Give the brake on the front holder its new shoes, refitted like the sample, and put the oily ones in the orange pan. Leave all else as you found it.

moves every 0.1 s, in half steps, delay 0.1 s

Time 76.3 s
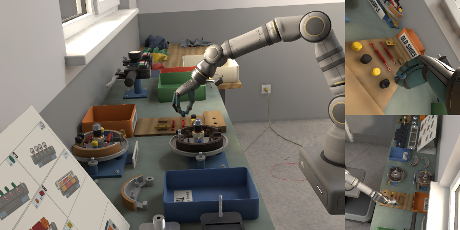C520 R500606561493600506402494483006t513530604i519548605m506549605e599538541

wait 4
R498500500
R498500498
hold
hold
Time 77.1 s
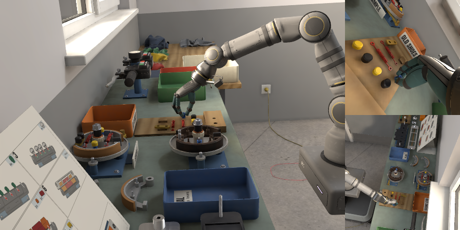C520 R500607560493600506402494483006t513530604i519548605m506549605e599538541

hold
Rt499504499i500498500m500498500
Rt500501500i500499500m500499500
Rt500499500i500501500m500501500
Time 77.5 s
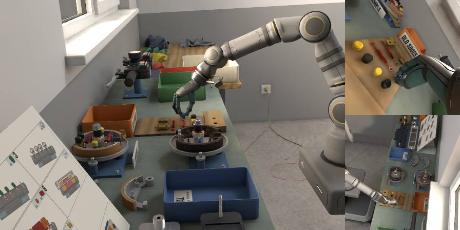C520 R500607560493600506402494483007t513530604i520548605m506550605e599538541

Rt500499500
Rt500498500i500502500m500502500
Ri500502500
Rm500501500
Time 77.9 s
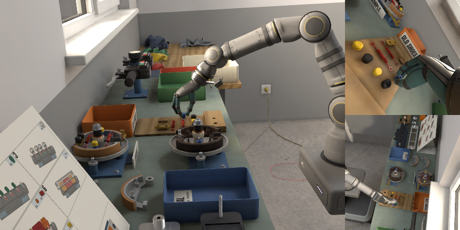C520 R500607560493600506402494483010t513528604i520549605m506551605e599538541

Ri500502500
R500496500t500499500i500502500m500501500
R500482500i500502500
R499462496500502500500
R503448468498506500500
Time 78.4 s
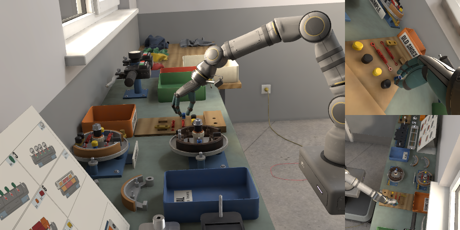C520 R500606560493600506402494483013t513527604i520552605m506553605e599538540

R506440436496510499500
R507438401492514498500
R509440385490518498500
R511444375490520500500
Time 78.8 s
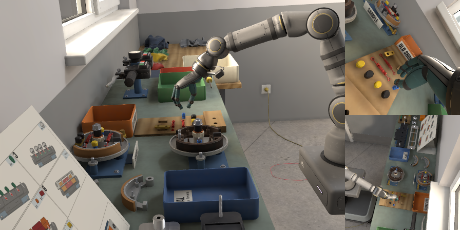C520 R501596551494600505401494488014t513526604i520552605m506553605e603534533

R512448372490520500500
R512454370490520500500
R510456369490520500500
R513462368488520499500
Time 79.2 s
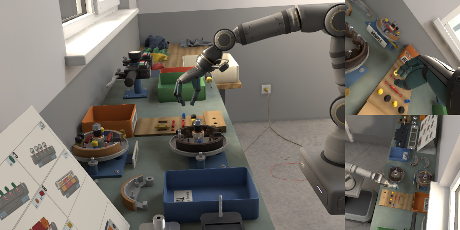C520 R503587529494600500400494501014t513526604i520552605m506553605e609531523

R511466365488522499500
R513474366488522499500
R512482363489522502500
R511498365489522502500
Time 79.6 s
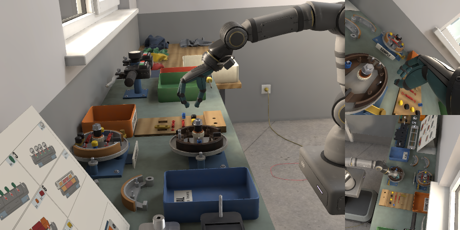C520 R505581505494600494401495514014t513526604i520552605m506553605e612530518

R510516371489520502500
R507540401491516502500
R506552434493510503500
R503550466496506501500
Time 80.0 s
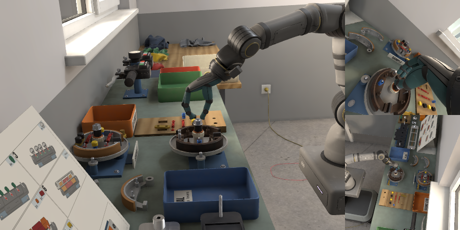C520 R507583482492599490403495526014t513526604i520552605m506553605e608531516

R501540486
hold
R500510502
hold
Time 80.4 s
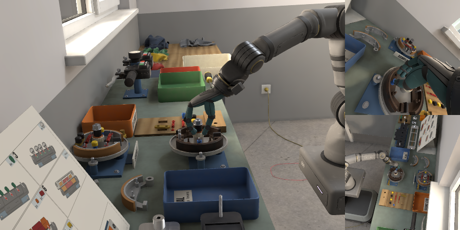C520 R508590478491599488404495528014t513526604i520552605m506553605e606532516

hold
hold
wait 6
R499514504
R499530504
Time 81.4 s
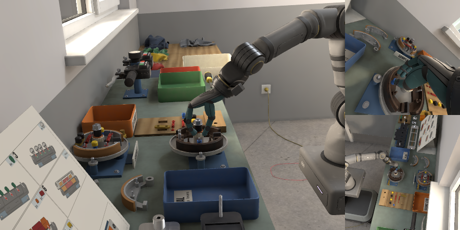C520 R508590478491599488404495528014t513526604i520552605m506553605e606532516

R501536504
R501530504
hold
R500506502
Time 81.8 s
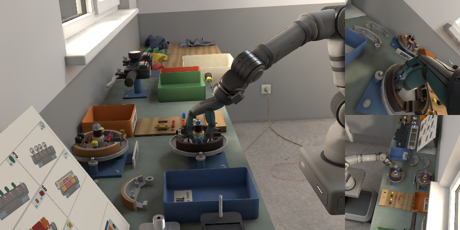C520 R508596478491599488404495528014t513526604i520552605m506553605e605532516

hold
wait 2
Rt500504500i500496500m500495500
R500500502
Rt500504500i500496500m500495500
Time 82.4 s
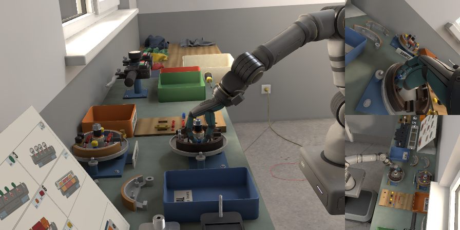C520 R508596478491599488404495528011t513528604i520551605m506551605e605532516

Rt500501500i500495500m500494500
Rt500503499i500499499m499498499
Rt501507498i499498499m499498498
R500492502
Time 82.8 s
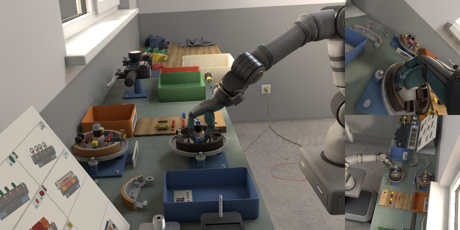C520 R508596478491599488404495528007t513529604i520548605m505547606e605532516

R500478502t501508498i499497499m500497499
R500464502t500506498i500496499
R500456502
R498444508
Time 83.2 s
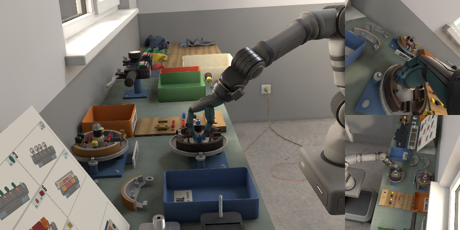C520 R508593478491599488404495528005t513530604i520549605m505547605e606532516

R494430519
R490428547
R482440582
R476462611
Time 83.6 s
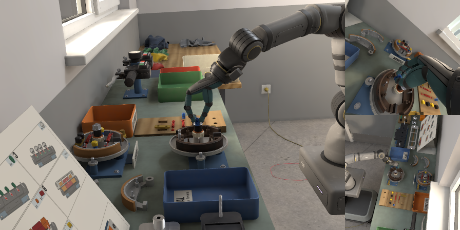C520 R507581483491599488404495528005t513530604i520548605m505547605e608531516

R472486627
R471506631
R471520631
R471530631
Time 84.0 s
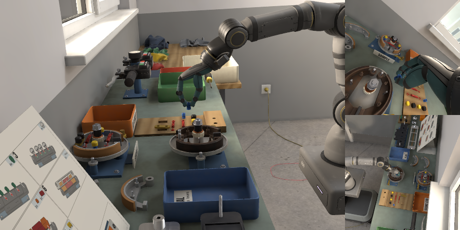C520 R502579504491599488404495528005t513530604i520548605m505547605e610531518

R472538629
R472542627e470512545
R473546625
R473550625
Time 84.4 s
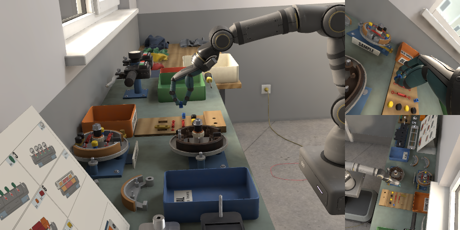C520 R497586527491599488404495528005t513530604i520548605m505547605e606532523

R473554623500500500500
R474556619
R474560617
R478558602
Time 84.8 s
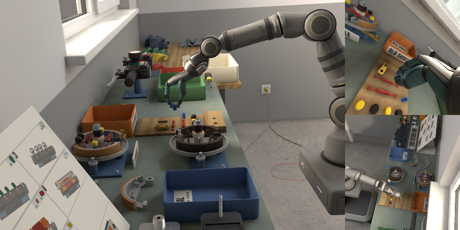C520 R492595548492599488404496528005t513530604i520548605m505547605e599536533

R482554582
R488544553
R494536527
R498524508
